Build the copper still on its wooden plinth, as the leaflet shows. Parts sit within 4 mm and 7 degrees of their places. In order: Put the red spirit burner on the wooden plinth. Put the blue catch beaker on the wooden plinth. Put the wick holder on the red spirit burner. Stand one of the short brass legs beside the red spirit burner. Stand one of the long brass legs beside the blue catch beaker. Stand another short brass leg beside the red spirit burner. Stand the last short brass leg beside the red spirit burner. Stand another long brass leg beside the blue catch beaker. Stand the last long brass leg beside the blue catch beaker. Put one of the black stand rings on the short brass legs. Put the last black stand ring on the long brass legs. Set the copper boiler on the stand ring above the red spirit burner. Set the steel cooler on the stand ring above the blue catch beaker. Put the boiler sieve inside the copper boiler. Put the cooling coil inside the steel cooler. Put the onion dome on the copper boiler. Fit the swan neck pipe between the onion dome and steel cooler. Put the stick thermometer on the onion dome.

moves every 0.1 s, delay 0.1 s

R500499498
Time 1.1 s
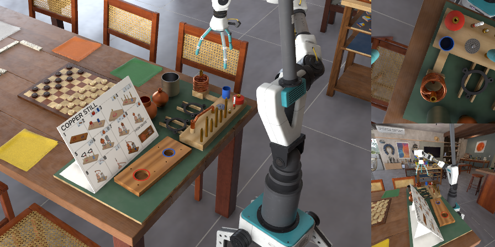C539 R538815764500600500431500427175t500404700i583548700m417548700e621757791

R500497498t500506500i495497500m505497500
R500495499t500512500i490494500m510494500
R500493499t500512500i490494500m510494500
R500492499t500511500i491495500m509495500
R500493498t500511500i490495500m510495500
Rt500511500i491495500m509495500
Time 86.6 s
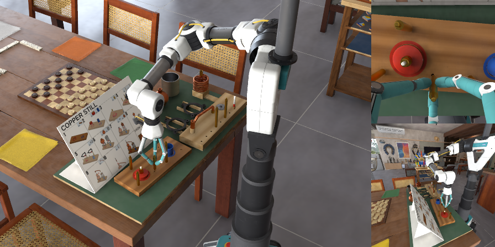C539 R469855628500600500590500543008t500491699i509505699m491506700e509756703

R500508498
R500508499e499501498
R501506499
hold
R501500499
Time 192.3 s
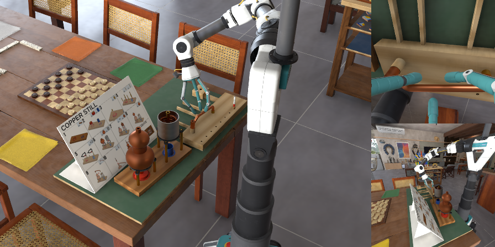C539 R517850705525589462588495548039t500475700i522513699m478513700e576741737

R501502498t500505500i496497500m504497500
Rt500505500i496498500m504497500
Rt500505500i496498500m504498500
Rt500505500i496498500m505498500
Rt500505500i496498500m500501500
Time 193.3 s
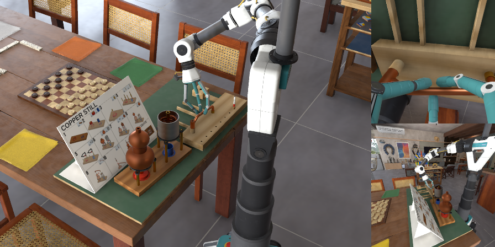C539 R517852704525589462588495548014t500492700i510506699m483510700e576742737

Rt500505500i496497501
Ri496497500
Rt500502499i499499499m502498499
Rt500506497i494496496m508495497
Rt500508496i491495495m511494496
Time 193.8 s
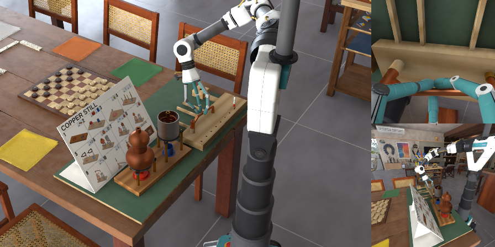C539 R517852704525589462588495548009t500495700i506504700m482510700e576742737

Rt500508497
Rt500509496i490494496m511493496
Ri490493496
Rm511493496
R501498499t500509497
R501497499
R501495499
R501494499
R500493498
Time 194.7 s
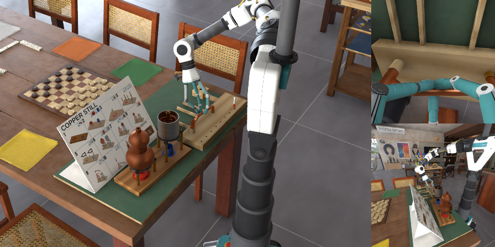C539 R518852704525589462588495548006t500496699i505503699m484510699e576741737

R500494498
hold
hold
R501498499t500510496i489493495m513492496
Rt500512495i487492494m514491495
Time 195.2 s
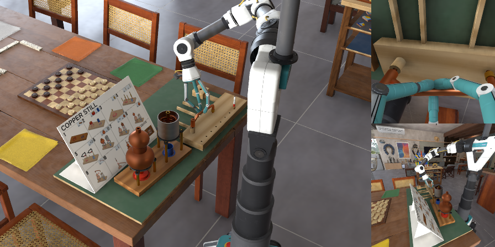C539 R517850704525589462588495548006t500496699i505503699m484510699e576741737

Rt500513495i485491493m516490494
R501494499
R500486498
R500471495
R500454490
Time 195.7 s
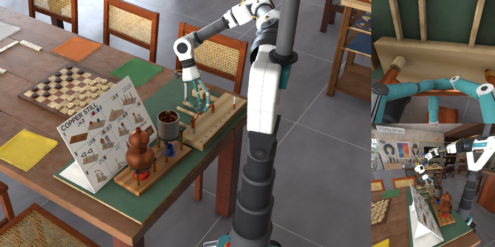C539 R518849704525589462588495548006t500497699i505504699m484510699e577740737

R500441483
R498435474500501499500
R495436466
R491439459500502499500
R486444453
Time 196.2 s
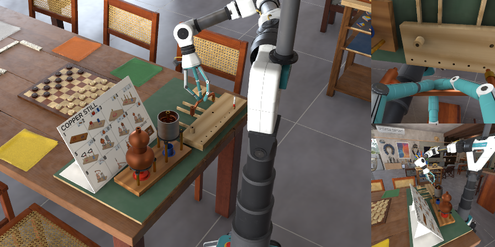C539 R517827697525589462588495547006t500497699i504504699m484510699e582734738

R482449449499502499500
R477454446499502499500e470498500
R472459445499502499500
R468463444500502499500
R464467444500502499500
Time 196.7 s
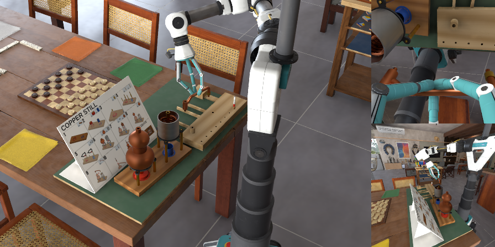C539 R508807677525589461589495545006t500497699i504504699m484510699e572733738

R460470445500502500500
R456474447499502500500e441501486
R453478449499502500500
R449482451500502500500
R445487455500502500500
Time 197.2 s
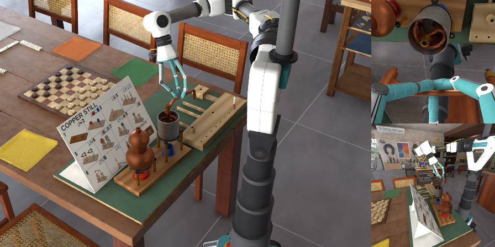C539 R491795656525588460590494542006t500497699i504504699m484510699e547734733

R442494460500502500500
R449502469
R463510479
R479511489500501501500
R491508496
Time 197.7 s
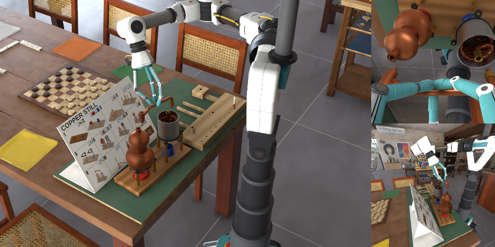C539 R469794641525588460591493541006t500497699i504504699m484510699e523736721

hold
R500500499
hold
hold
R501501498500500501500
R501504498
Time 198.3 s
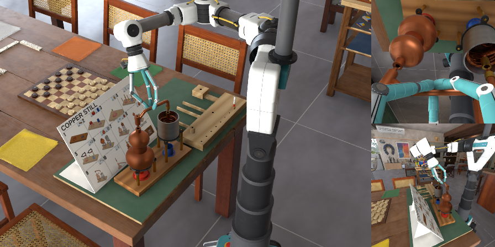C539 R467796640524588460591494540006t500497699i504504699m484510699e522737720

R501507498500500501500
R501508498
R501509498
R501509498
hold
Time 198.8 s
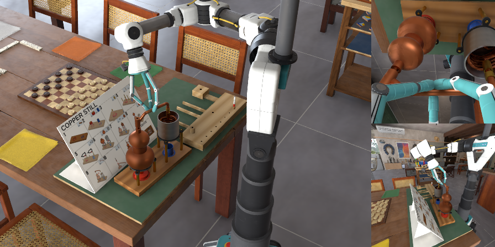C539 R466799640523589460592495540006t500497699i504504699m484510699e522738720

R501503499
hold
hold
hold
Rt500512495i486491493
Rt500504497i493495496m511493496
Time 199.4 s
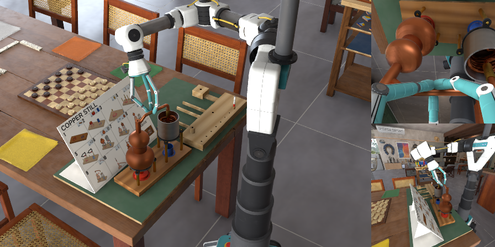C539 R467801640523589460592495540006t500497699i504504699m484510699e522739720

Rt500490500i506503500m502498499
Rt500481501i515508501m495502500
R500499498t500480501i516510501m494503500
Rm494503501
Rt500497500i504502500m498501500
hold
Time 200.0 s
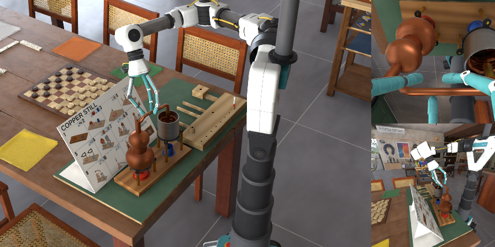C539 R467801640523589460592495540034t500476700i519511699m480512699e522739720

hold
hold
R499491502
R498484507
R501475516
R508472525t500503500i498499500m502499500
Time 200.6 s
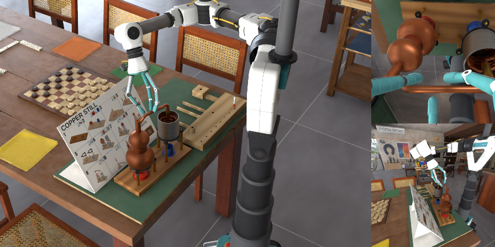C539 R466798641523589460592495540037t500475700i521512699m479512699e522738720

R522478536501500501500t500505500i496498500m504498500e532484522
R536487544503500501500t500505500e547488528
R547497548504499502500t500501500i499499500m501500500e557491530
R551503548505499502500t500506498i494496498m506497498e562494528
R552508546506499503500t500501500i499499500m501499500
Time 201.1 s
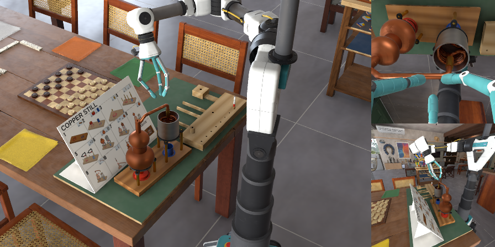C539 R477792658521590462592496540028t500480699i518510699m482510699e536733729

R553510545506499503500t500503499i497499499m503498499
R553513544507499503500t500498501i502501501m498501501
R553515544507499503500i501501501m499501501
R553517543508499504500t500498501
R553518543508499504500
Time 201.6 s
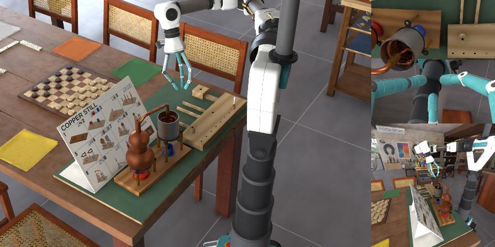C539 R497797676517594470591496540024t500482699i516509699m484509699e563731737

R553520542508499504500
R552521542508499504500
R552523542508499504500
R552524542508499504500
R551526541508499504500
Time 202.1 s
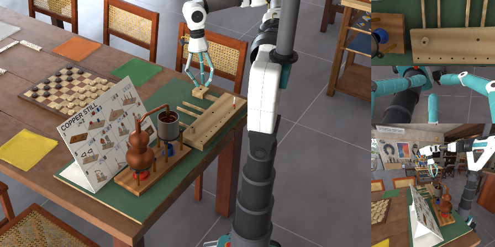C539 R520808696511598481591498541025t500481700i516510699m484510699e593726737

R550528540508499505500e564484479
R549530540508499505500e559484477
R549532540508499504500e554485476
R548534539507499504500e547485476
R546538537507499504500
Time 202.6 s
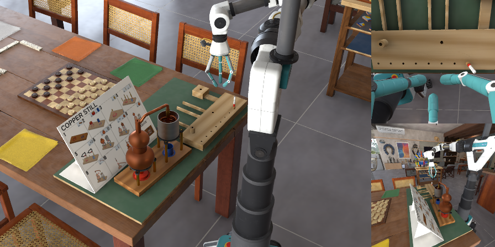C539 R538819712505599491591499542025t500481700i516510699m484510699e618720729

R543541535506499503500
R538542531505499503500
R528537523504500502500
R517530515
R508518506
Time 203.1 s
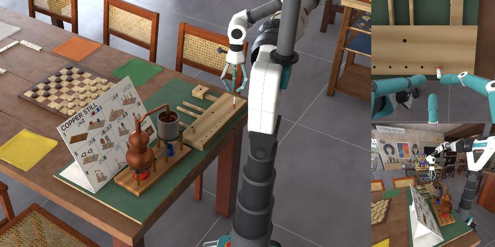C539 R555836727501600499590500543025t500481700i516510699m484510699e629715722

hold
hold
hold
hold
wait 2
R499498499
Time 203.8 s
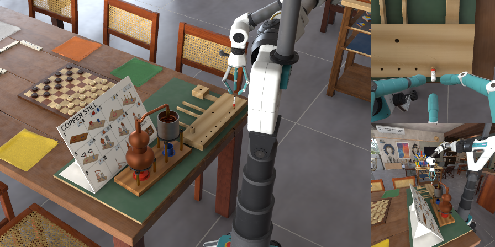C539 R557840729500600500590500543025t500481700i516510699m484510699e629715723

hold
hold
R499499498
hold
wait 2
R500505499
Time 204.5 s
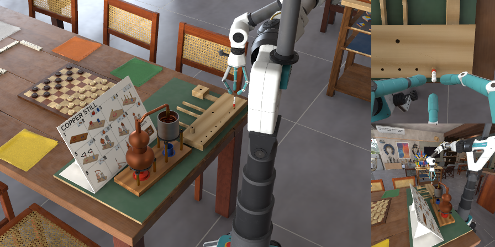C539 R556840729500600500590500543025t500481700i516510699m484510699e628715723

R500513499e496506504
R501527499
R500537499
R500542499
R500541499
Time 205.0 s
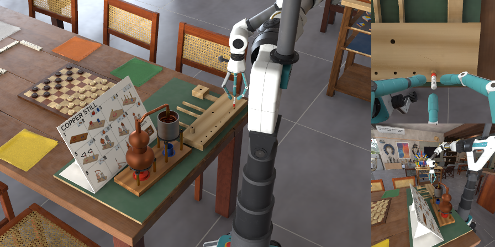C539 R557850729500600500590500543025t500481700i516510699m484510699e625718725

R500533499
R501525499t500503500i498499500m502499500
R500515498t500505500i496497500m504498500
Rt500505500m504498500
R500502498t500505500i496498500m504497500
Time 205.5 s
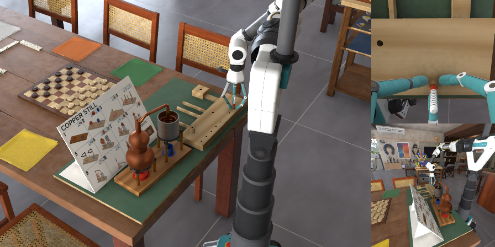C539 R556862729500600500590500543018t500485700i514508699m486508699e616722730

Rt500505500i496498500m504497500
Rt500505500i496498500m504497500
Rt500505500i496498500m504498500
Rt500502499i497498499m503498499
Rt500506497i492495496m508495496
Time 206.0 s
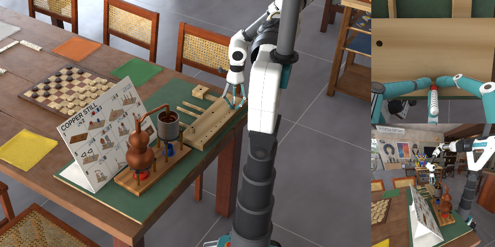C539 R556862729500600500590500543009t500491700i510506700m490506700e615722730

hold
Rt500504498i494497497m506497497
R501499499i494497498m506497498
Rt500504499
hold
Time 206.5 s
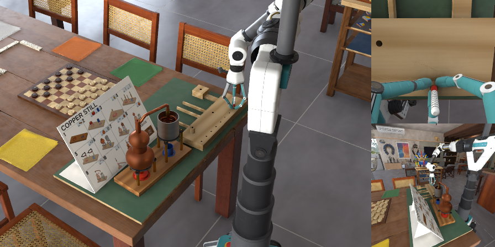C539 R556862729500600500590500543008t500491699i510505699m490506699e615722730

hold
hold
R500492498
R500484498
R500472498e519493491
R498461497e526492487
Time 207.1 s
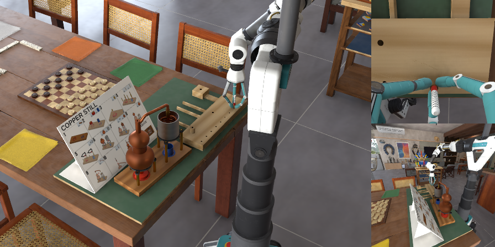C539 R557861729500600500590500543008t500491699i510505699m490506699e617722730

R492451490e524489487
R484444481e519490489
R475442471e512495493
R469443466
R466446462i493497498m507496498
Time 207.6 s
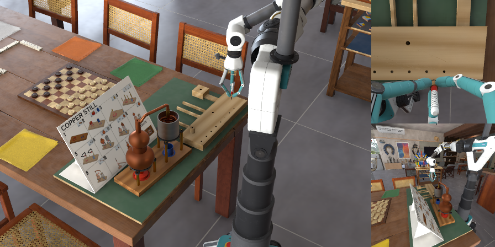C539 R551839723500600500590500543008t500491699i510505699m490506699e625718725

R464448460i494498498m506496498
R462451457i493497498m507496498
R460454456i494497498m506497498
R459456455
R458458454
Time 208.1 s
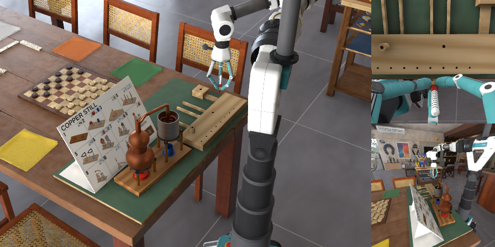C539 R537821709500600500590500543008t500491699i509506699m490506699e619720729

R457460453
R457461452
R456463451e426509515
R456464450
R455466450
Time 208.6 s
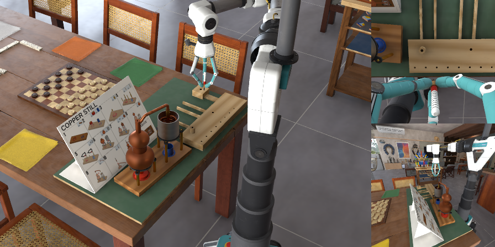C539 R517803688500600500590500543008t500491699i509506699m490506699e593726737

R455468449
R455469449
R455470448500500500500
R454472448e420493479
R454474447e423489473
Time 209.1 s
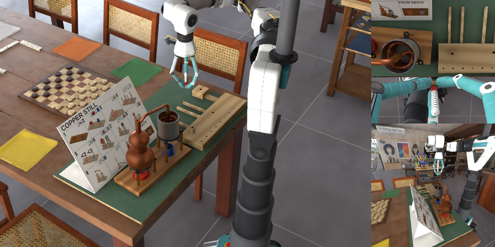C539 R498790668501600500590499543008t500491699i509506699m490506699e556727736

R453476447
R453478446
R453482445500500500500
R452485445
R452489445
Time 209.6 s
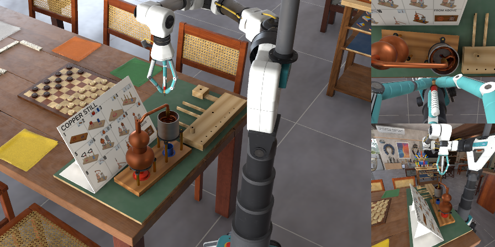C539 R478781647501600500590499543008t500491699i509506699m490506699e524723723

R452495445
R455507448
R459518453
R471526467i493497498m507496497
R484525480i492497497m508496497
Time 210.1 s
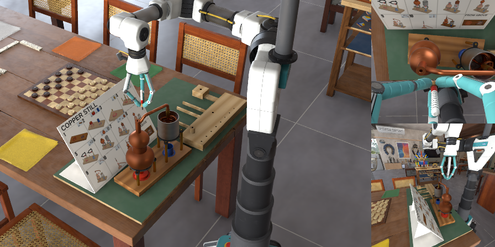C539 R458783626502600501590498543008t500491699i509506699m490506699e502722703

R494517492i493497498
Ri494497498m507497498
R501503499
hold
hold
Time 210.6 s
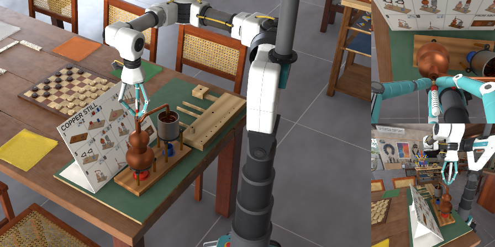C539 R456789623501600500590499543008t500491699i510506699m490506700e499725699

hold
R500502498501500499500
R499505498
R499507498
R500508498
R501508499e500502500
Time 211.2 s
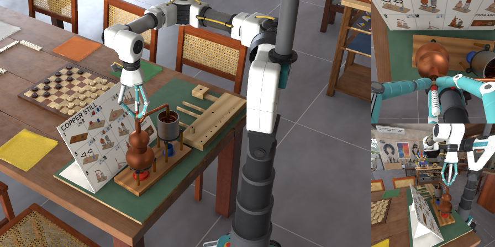C539 R455791623502600501590498543008t500491699i510506699m490506700e498726698

R501509499e500502500
R501509499
R501509498
hold
hold
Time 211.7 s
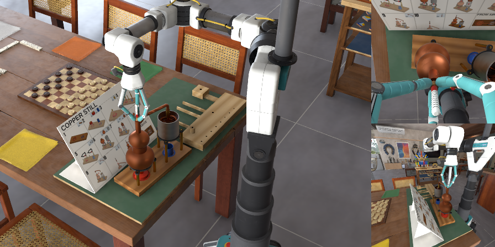C539 R455795623502600501590498543008t500491699i510506699m490506700e498727698

hold
hold
R501499499500500499500t500502499i495498498m505497498
Rt500501500i498499500m502499500
Rt500499500i501500500m499500500
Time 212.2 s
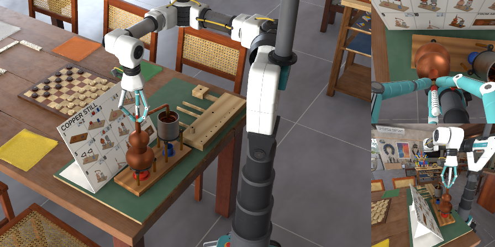C539 R455796623503600501590497543009t500491699i510506699m490506700e498728698

Rt500499500i501501500m499501500
Rt500498500i502501500m498501500
Rt500498500i502501500m498501500
Rt500494500i505503500m495503500
Rt500492500i505503500
hold
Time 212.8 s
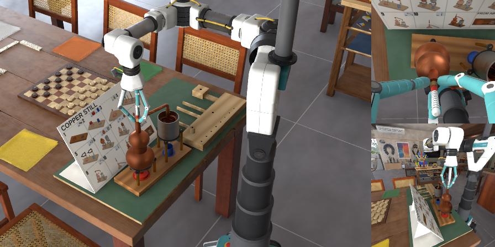C539 R455796623503600501590497543017t500487699i513508700m487508700e498728698

hold
hold
R501493498
R501484498
R500468498
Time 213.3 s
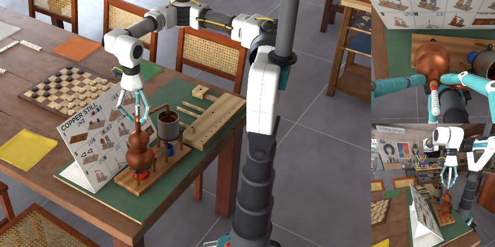C539 R455795623503600501590497543026t500481699i517510700m484510700e498728698

R501455499
R502444501500500501500
R504440504t500498500i502501500m498501500
R509440511500500501500t500492500i507504500m493504500e512459511
R514447517500499501500t500487500i511506500m488507500e518460517
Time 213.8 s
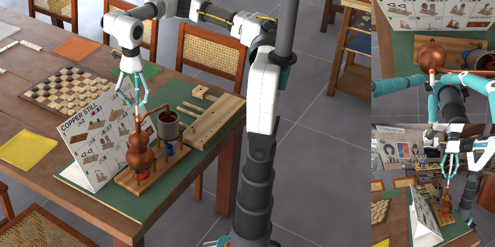C539 R456778623502600501590498543027t500480699i517510700m483510700e498719698

R517464521t500486500i512507500m487507500
R517485521500500501500
R512502515500500501500
R506512508
R503511502
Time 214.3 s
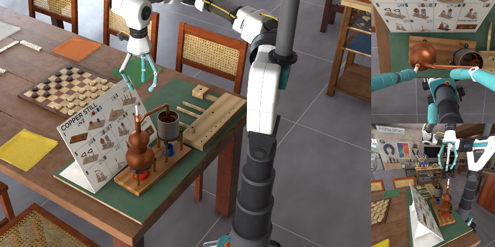C539 R461766632500600500590500543060t500464699i531518700m468518700e505709705

hold
hold
hold
hold
hold
